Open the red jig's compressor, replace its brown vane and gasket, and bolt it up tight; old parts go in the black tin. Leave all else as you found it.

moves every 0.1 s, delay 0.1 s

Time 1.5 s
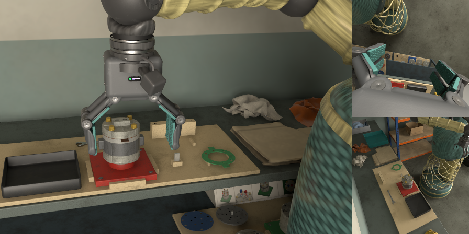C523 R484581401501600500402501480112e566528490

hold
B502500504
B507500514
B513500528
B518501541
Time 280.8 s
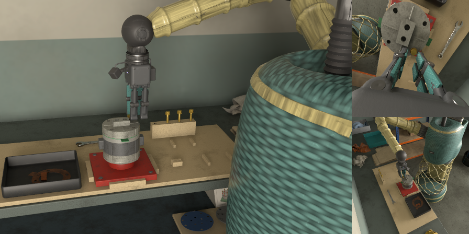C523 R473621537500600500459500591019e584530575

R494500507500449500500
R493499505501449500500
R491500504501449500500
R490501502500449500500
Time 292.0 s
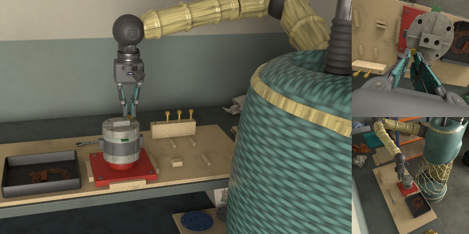C523 R468622540500600500401500489012e580545581

R509500498499551500500
R508500496500551499500
R507500494500550499500
R506500493499549500500
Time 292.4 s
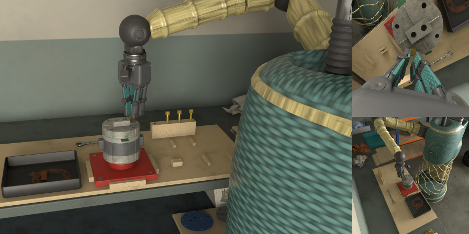C523 R472622539500600500422500562012e583539579

R505500492499549500500
R503500494499536500500
R501500497499516499500
hold
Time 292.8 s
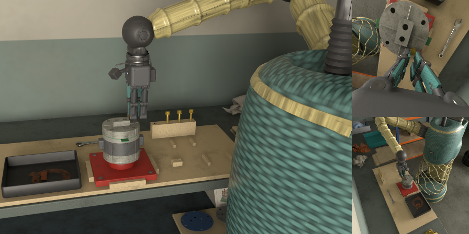C523 R474622537499600500470500596012e584531575

hold
R498500503500479500510
R496500507500458500507
R494500508501451500500
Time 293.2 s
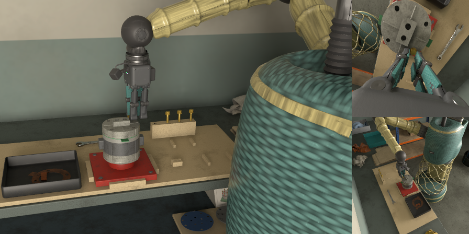C523 R473622537500600500451500587022e584532576

R494500506501451500500
R492500504500450500500e496519508
R491500503500450500500e494519507
R490500502501449500500e493516506
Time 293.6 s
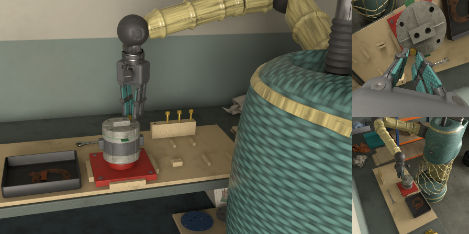C523 R470622540500600500405500530019e583540579

R490500500501449500500
R491500498501449500500
R491500496500448500500
R492500494500451500488
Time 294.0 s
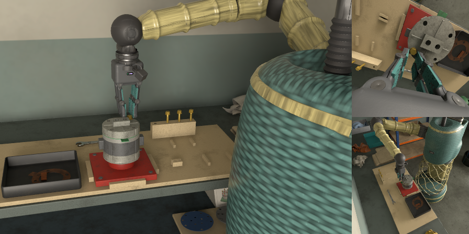C523 R466622540500600500411500454019e579546581

R497500497500483500500
R504500502500525500500
R508500504500547500500
R509500503500551500500e510490498
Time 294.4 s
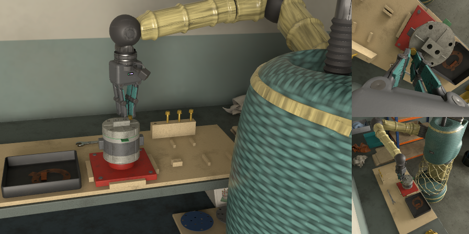C523 R466622539500600500413500451012e578548581

R509500501500551500500
R509500499500551500500
R509500497499551500500
R508500496499551500500
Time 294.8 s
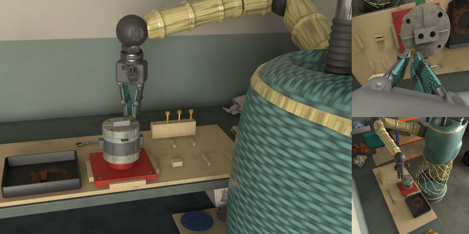C523 R470622540500600500404499527012e582542580

R507500494499551499500
R506500492499551499500
R505500491499551500500
R502500493499535500510
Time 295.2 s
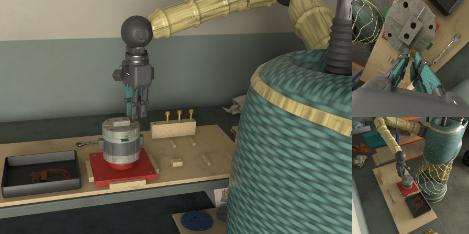C523 R473622538500600500451499587012e584535577

R499500500499495499507e500506503
R497499507500462499500
R495500509500450500500
R493500506500448500500
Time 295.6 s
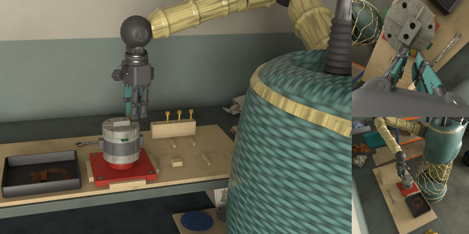C523 R473622539500600500436500577019e584535577

R491500504501449500500
R490500504501449500500
R491500502500449500500
R491500500500449500500
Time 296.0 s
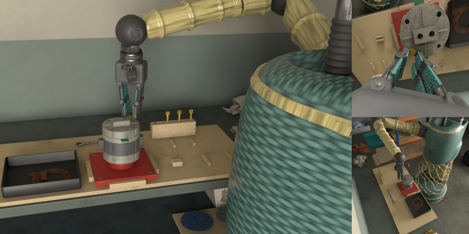C523 R469622540500600500400500509019e582542580

R490500497501449500500e491516505
R491500495501449500500
R493500495500452500488
R498500498500484500500
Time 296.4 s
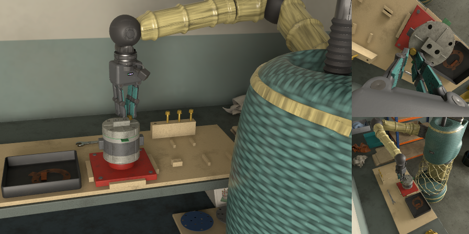C523 R465622539500600500422500437019e578548581

R504500502500526500500
R507500504500547500500
R509500503500551500500
R509500501500551500500
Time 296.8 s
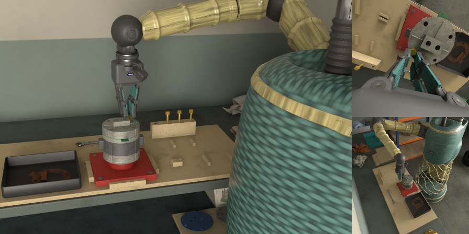C523 R467622540500600500405500470012e579547581

R510500499500552500500e509489497
R509500498499551500500e507488496
R508500496499550500500e505486494
R507500494499550499500
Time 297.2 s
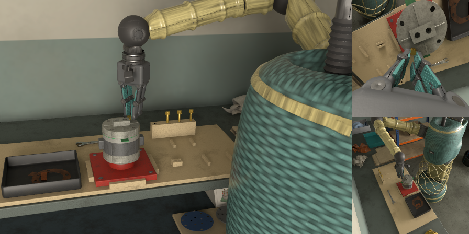C523 R471623540499600500411499546012e583541580

R506500493499549499500
R505500492499549499500
R503500493499536500500
R501500497499516500500
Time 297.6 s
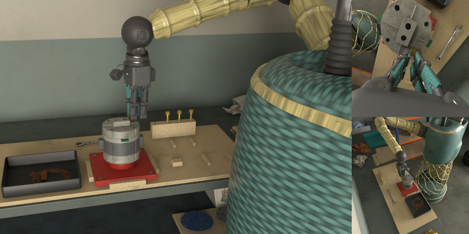C523 R473623537500600500465499594012e584533576

hold
hold
R498499503500479499510
R496499507501458500507
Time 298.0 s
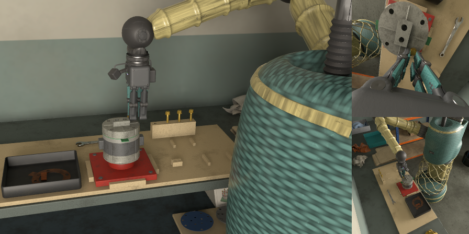C523 R473623537500600500468500595012e584532575

R495500507500451500500
R494500506500451500500
R492500505501452500500
R493500503501458500488e495515506
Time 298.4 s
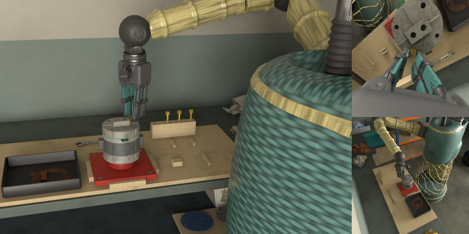C523 R471622540500600500413500549019e583539578

R499500500500492500500
R505500497500530500500
R507500495500546500500
R507500493500549500500
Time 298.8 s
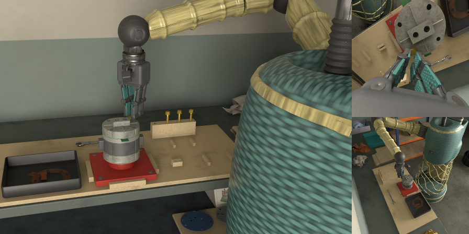C523 R471622539500600500415500553012e583540579

R506500492499550500500
R504500492499546500500
R502500495499528500500
hold
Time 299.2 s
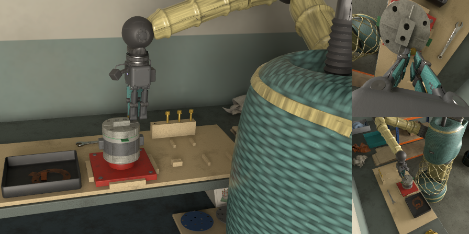C523 R474623537499600500468499595012e584533576

hold
hold
R500500499500501499510
R500500499500501499507
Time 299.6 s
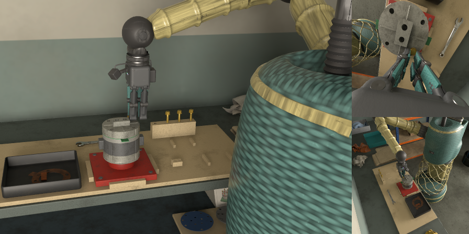C523 R474623536500600500471500596012e584532575

R500500499500500500500
hold
R500496500
R499489500
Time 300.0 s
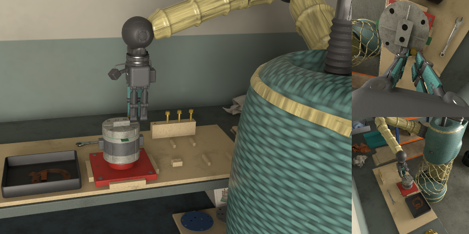C523 R474622536500600500471500596019e584532575

R502483505500497500500
R507480515500492500500
R514483529500485500500e525509507
R519491542500477500500e531518511
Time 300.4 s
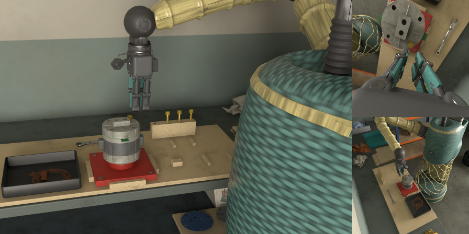C523 R476615541500600500463500593019e588531575

R522498549501472500500e533521511
R523500550501471499500e532521510
R523501550501470499500
R522504550501469500500
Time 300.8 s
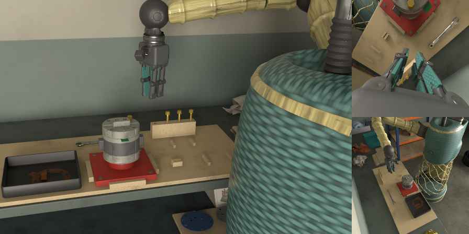C523 R485614563500600500428500570019e602539580

R522511549501468500500
R521519547501468499500
R517526539501475499500
R512533528501488499500
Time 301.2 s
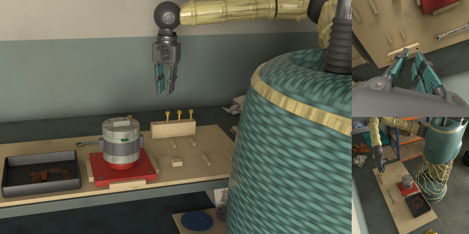C523 R494620584500600500404500529019e613549584

R507533517
R503528507
R501518501
R500508499
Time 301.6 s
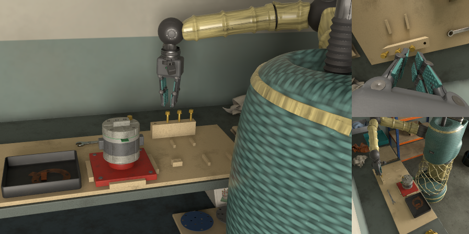C523 R496633591501600500403501524019e616555585

hold
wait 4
R499499499
hold
hold
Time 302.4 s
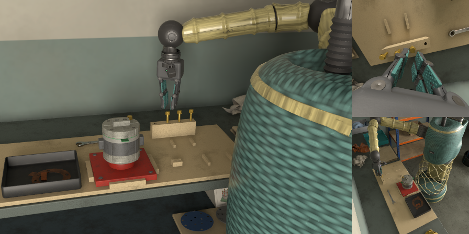C523 R496634591501600501403501524019e615556586

hold
R501504500499500501500
R501509501499499501500
R501510501
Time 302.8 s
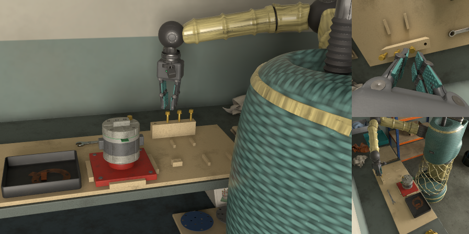C523 R496635591500600500403500524019e616556586

R500508500
R500505499
hold
hold
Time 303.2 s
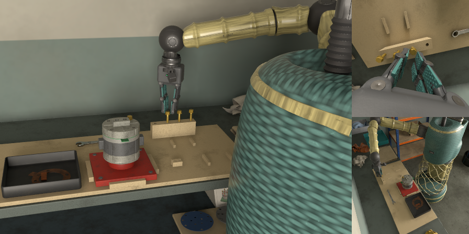C523 R497638591500600500403500523019e616558586

R500499500500500500481
hold
hold
R499500499
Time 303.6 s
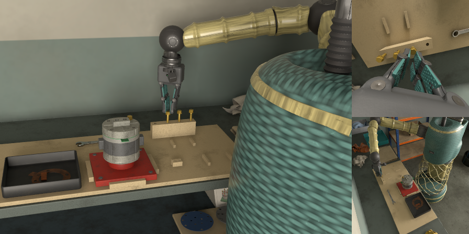C523 R497638591500600500403500523012e616558586

hold
hold
hold
R500492499
R500482499e504496498
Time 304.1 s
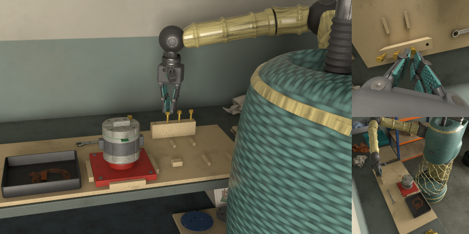C523 R497638591500600500403500523012e616558586

R500469499e504493497
R500459499
R498450497
R495446494
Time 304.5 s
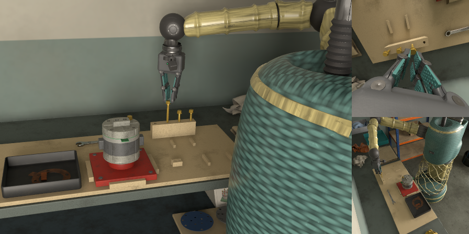C523 R497626591500600500403500523012e617554585

R490446488
R485450481500497500500
R480460475501480500500
R477472472501463500500e477493500
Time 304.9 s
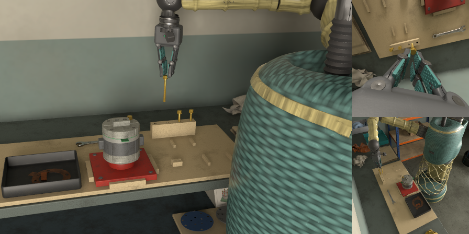C523 R493603586499600500402499521012e614544582

R473481467500455500500
R470488463500453499500
R467494458500454500500
R464497455500455500500
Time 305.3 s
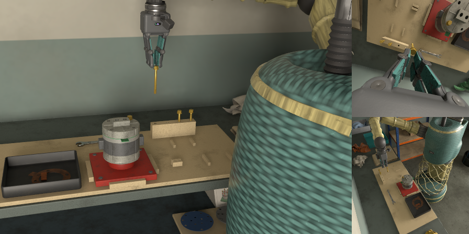C523 R482593571500600500409500459012e603541581

R463500455500455500500
R463500455500455500500
R464500455500455501500
R464500455500455501500
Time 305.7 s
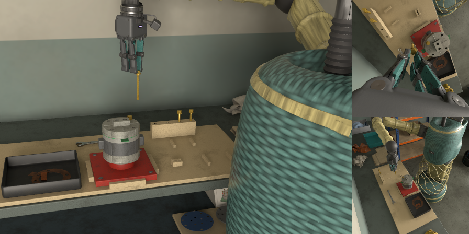C523 R466593551501600500456500410012e584540579

R465501456500455500500
R468503460500457500500
R478507472500471500500e471513497
R488511484500486501500e480526504
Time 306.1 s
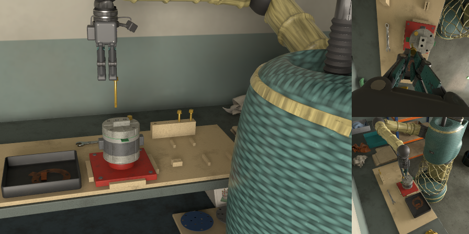C523 R452593532501600500522500403012e565542575

R493513491500492501500e482545510
R495513495500495500500e485544509
R497512498e493525505
R500506499
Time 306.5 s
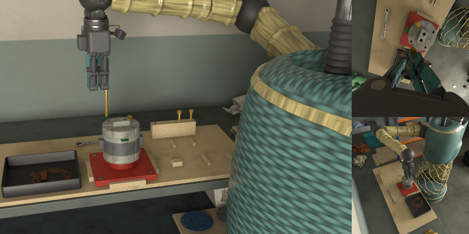C523 R448599526500600500538500408012e556557578

R501501499
hold
hold
hold
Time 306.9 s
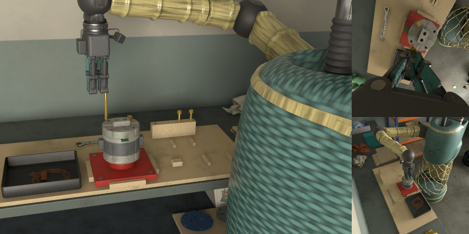C523 R447600526500600500538500408012e556559578

R501500501
R502501503e501507502
R503502504e501511503
R503503504e504510504
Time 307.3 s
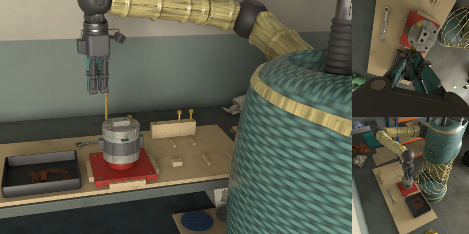C523 R448600527500600500538500408012e556560579

R502503503e501507502
R501503501
R500504500
R500504499
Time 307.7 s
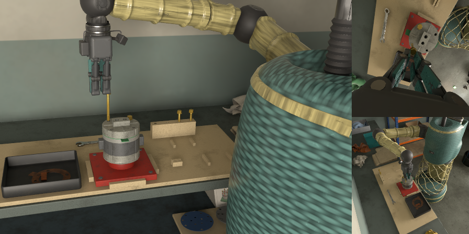C523 R449602528500600500538500408012e557564580

R500503499
hold
hold
R500500500
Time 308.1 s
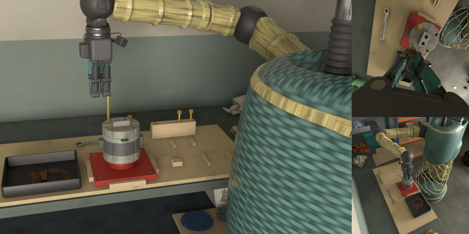C523 R449603528500600500538500408012e557564580

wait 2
R500507499
R500516499
R500523500
R500526500
